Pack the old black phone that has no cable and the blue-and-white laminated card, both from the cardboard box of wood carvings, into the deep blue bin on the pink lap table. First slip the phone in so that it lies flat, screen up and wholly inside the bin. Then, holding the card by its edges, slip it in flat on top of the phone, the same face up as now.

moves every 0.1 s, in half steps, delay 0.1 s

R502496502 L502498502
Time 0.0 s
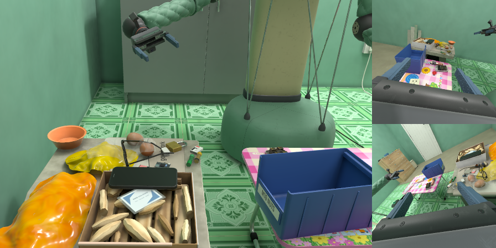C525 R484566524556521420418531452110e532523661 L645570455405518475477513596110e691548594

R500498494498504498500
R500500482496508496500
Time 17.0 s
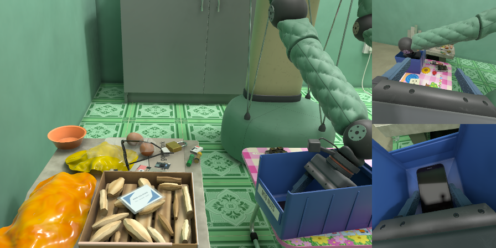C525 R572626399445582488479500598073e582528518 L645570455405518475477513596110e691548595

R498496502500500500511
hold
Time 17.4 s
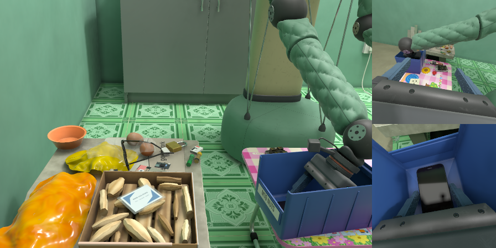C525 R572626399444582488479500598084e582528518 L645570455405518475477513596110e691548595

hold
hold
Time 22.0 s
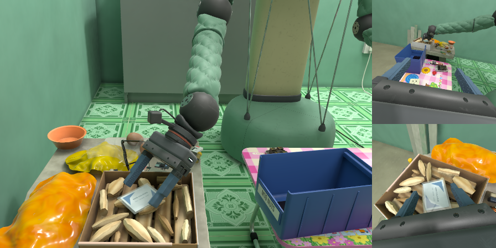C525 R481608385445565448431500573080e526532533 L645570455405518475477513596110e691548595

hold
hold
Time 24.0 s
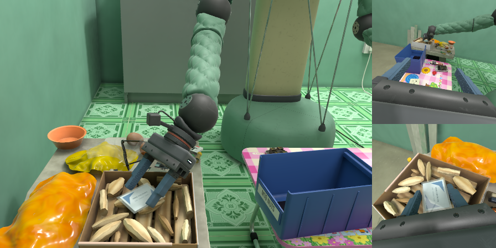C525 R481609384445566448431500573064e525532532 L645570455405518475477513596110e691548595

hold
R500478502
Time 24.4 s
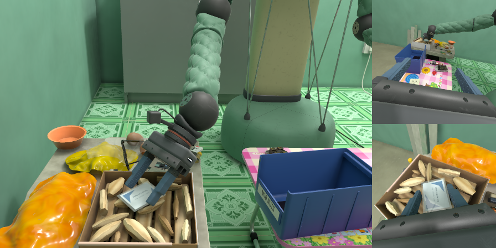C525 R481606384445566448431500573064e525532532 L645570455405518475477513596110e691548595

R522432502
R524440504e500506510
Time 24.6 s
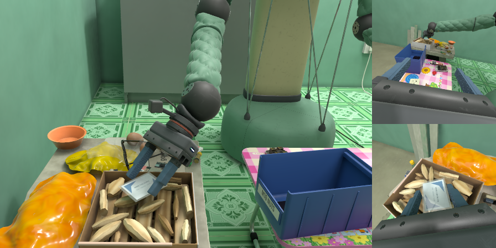C525 R483600384445566448431500573064e525533534 L645570455405518475477513596110e691548595

R520456504e500504506
R510476502e502500498
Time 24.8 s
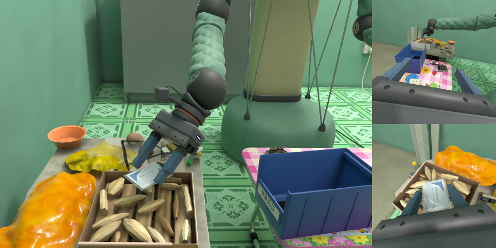C525 R485594385445566448431500573064e525534537 L645570455405518475477513596110e691548595

R506488500e502498492
hold
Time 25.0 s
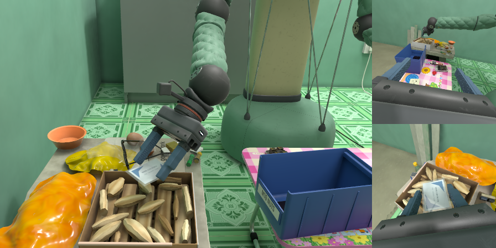C525 R486593385445566448431500573064e525534537 L645570455405518475477513596110e691548595

hold
R518492504498506500500
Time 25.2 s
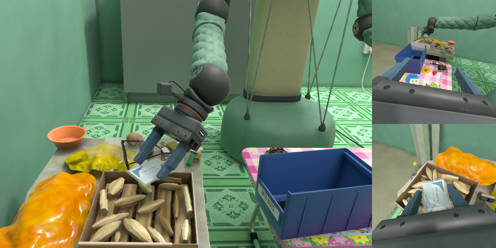C525 R486593385445566448431500573064e525534537 L645570455405518475477513596110e691548595

R538486507500512500500
R564482511500518500500
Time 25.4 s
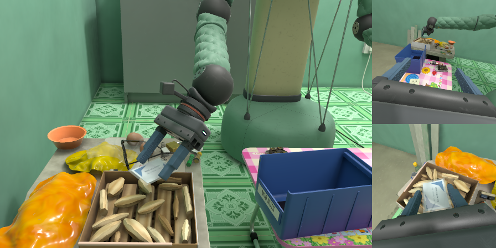C525 R489592385444566450433500575064e526535537 L645570455405518475477513596110e691548595

R584478515500524500500e568508485
R598480519500526500500e576508483
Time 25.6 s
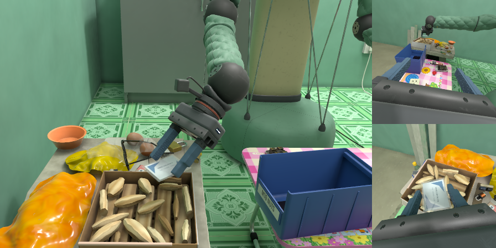C525 R497591387441566454439500579064e532536537 L645570455405518475477513596110e691548595

R602480517502526498500e580504479
R606488517504524494500e580502479
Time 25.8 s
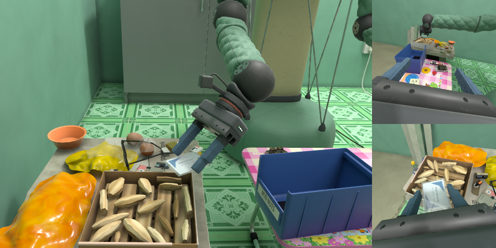C525 R507589389437566460447500585064e540537536 L645570455405518475477513596110e691548595

R606490517502520492500e578498481
R606494519504518492500e576496483
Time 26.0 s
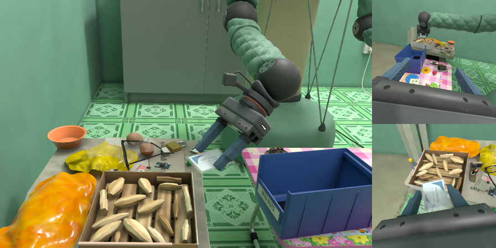C525 R519588391435569467455501589064e549538535 L645570455405518475477513596110e691548595

R606496517504516490500e572494481
R608500515504514488500e574492483
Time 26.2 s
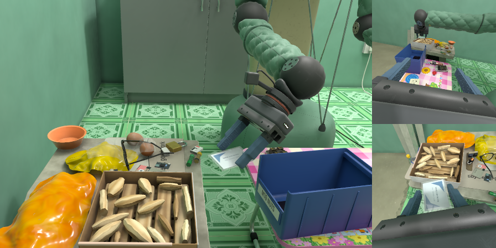C525 R530588393436571472461501592064e557538534 L645570455405518475477513596110e691548595

R606502515504514488500e570490483
R608504517504514488500e570488483
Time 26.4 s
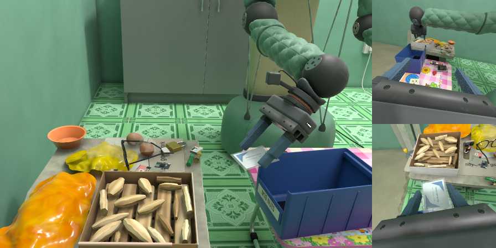C525 R542588394438574476465501594064e565537533 L645570455405518475477513596110e691548595

R604504517504514488500e568486485
R600502517504512488500e564484483
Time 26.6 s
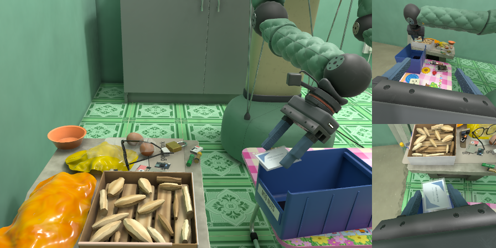C525 R554589396440577481471501596064e572536532 L645570455405518475477513596110e691548595

R594500515504510488500e558482483
R570500511504508490500e544484485
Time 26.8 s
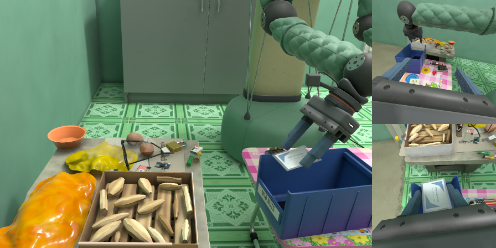C525 R565589398442580484475501597064e580535531 L645570455405518475477513596110e691548595

R546500507502506494500e528488486
R520500504
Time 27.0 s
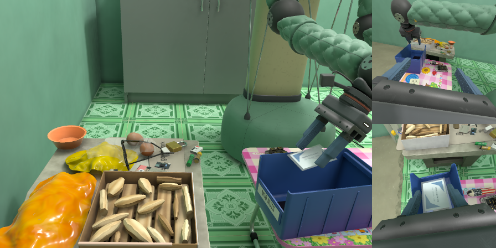C525 R572589399445582487478500597064e585534531 L645570455405518475477513596110e691548595

R506498502500502498500
R498498502
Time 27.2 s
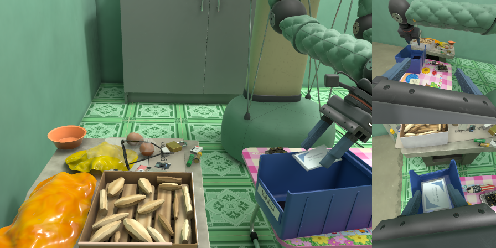C525 R573589399445582488478500598064e587533530 L645570455405518475477513596110e691548595

hold
hold
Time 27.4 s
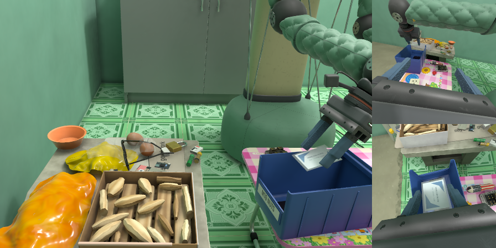C525 R573589399445583488479500598064e587533530 L645570455405518475477513596110e691548595

hold
R496498502
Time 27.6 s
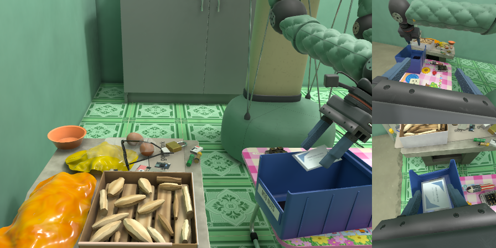C525 R573590399445583488479500598064e587533530 L645570455405518475477513596110e691548595

R494498502
hold
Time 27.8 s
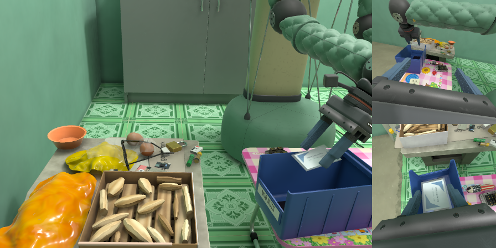C525 R573590399445583488479500598064e587533530 L645570455405518475477513596110e691548595

hold
hold
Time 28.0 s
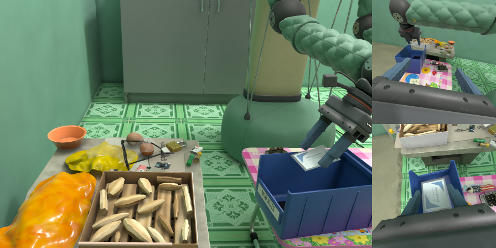C525 R573590399445583488479500598064e587533530 L645570455405518475477513596110e691548595

R500514500500498500500
R500532500
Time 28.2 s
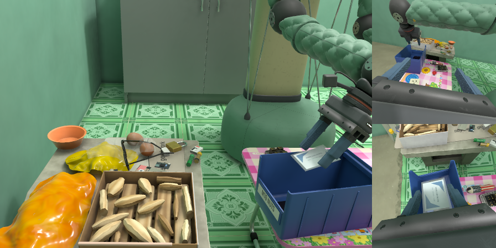C525 R573590399445583488479500598064e587533530 L645570455405518475477513596110e691548595

R498554502
R498568502e488492480
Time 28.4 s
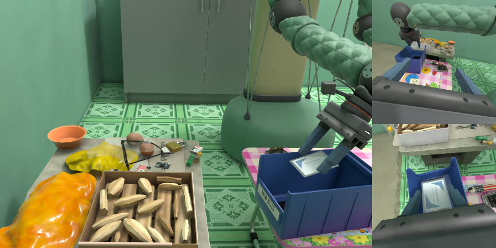C525 R573595399445583488478500598064e586533530 L645570455405518475477513596110e691548595

R498574502e484490474
R498576500e488488468
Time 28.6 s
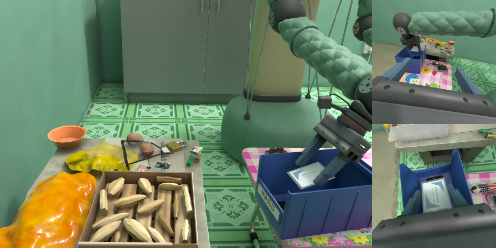C525 R572603399445583488478500598064e586533529 L645570455405518475477513596110e691548595

R498574500e492486466
R498566502e493484464
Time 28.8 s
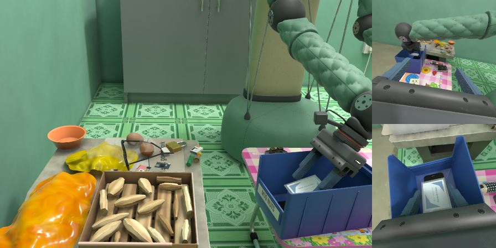C525 R572612399445583488478500598064e584532526 L645570455405518475477513596110e691548595

R498548502
R498532500
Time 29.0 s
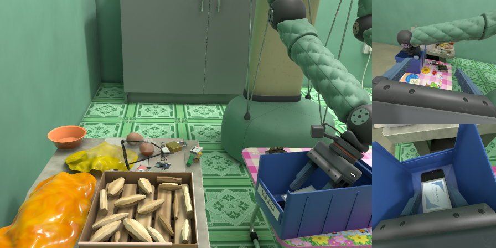C525 R572619399445583488478500598064e583530523 L645570455405518475477513596110e691548595

R500522500
R500514502
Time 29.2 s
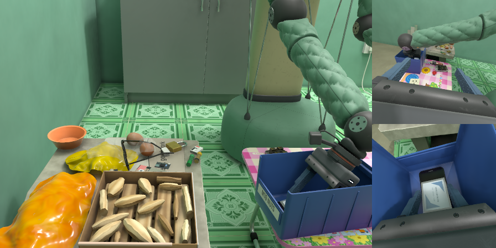C525 R572623399445583488478500598064e583529521 L645570455405518475477513596110e691548595

R500506502
hold
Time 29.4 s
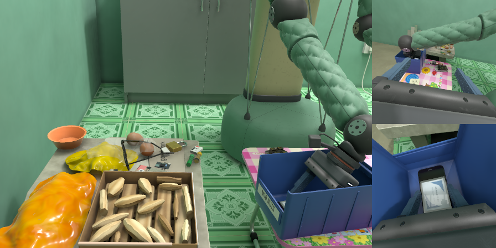C525 R572624399445583488478500598064e583529520 L645570455405518475477513596110e691548595

R498498500
hold
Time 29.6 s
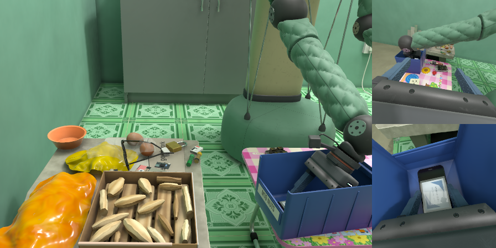C525 R572624399445583488478500598064e583529520 L645570455405518475477513596110e691548595

hold
hold
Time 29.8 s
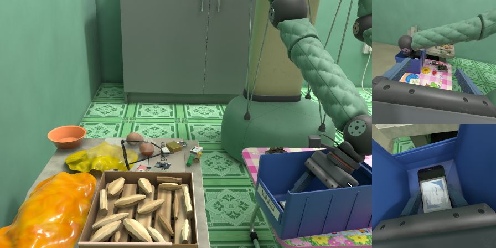C525 R572624399445583488478500598064e583529520 L645570455405518475477513596110e691548595

R500496500500500500514
hold
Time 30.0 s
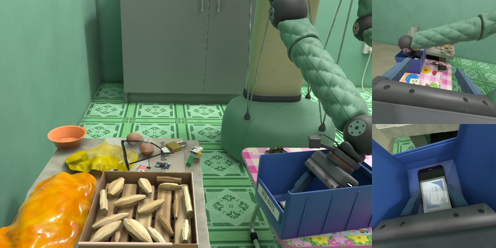C525 R572624399445583488478500598064e583529520 L645570455405518475477513596110e691548595

hold
hold
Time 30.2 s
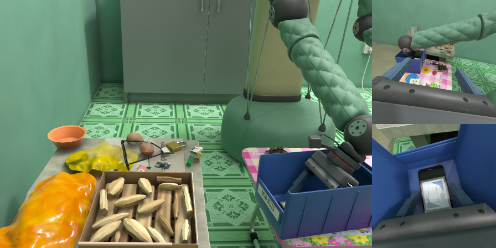C525 R572624399445583488478500598078e583529520 L645570455405518475477513596110e691548595

R498494502
R498480502
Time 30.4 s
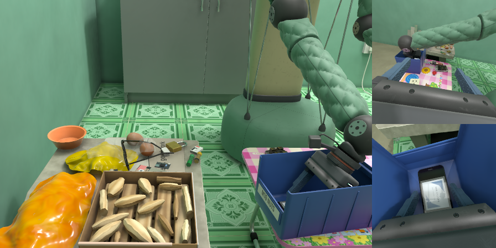C525 R572624399445583488478500598078e583529520 L645570455405518475477513596110e691548595

R500464502
R500442500e502508514
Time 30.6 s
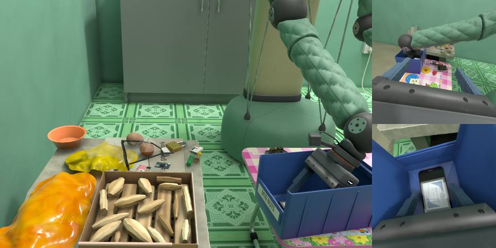C525 R572622399445583488478500598078e583529521 L645570455405518475477513596110e691548595

R500424502e502510520
R498410502e504508520
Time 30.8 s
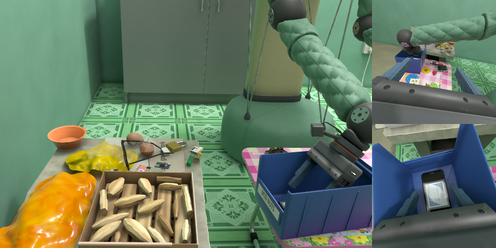C525 R572615399445583488478500598078e584531524 L645570455405518475477513596110e691548595

R498402500e508506516
R498406500e508504510
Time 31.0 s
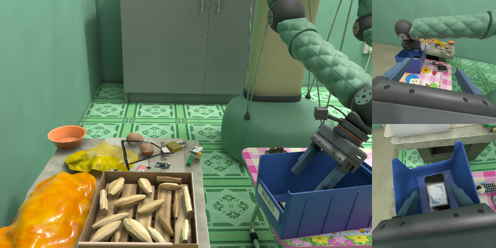C525 R572605399445583487478500598078e584532527 L645570455405518475477513596110e691548595

R500406500500500500532e508500504
R500412502e506498500
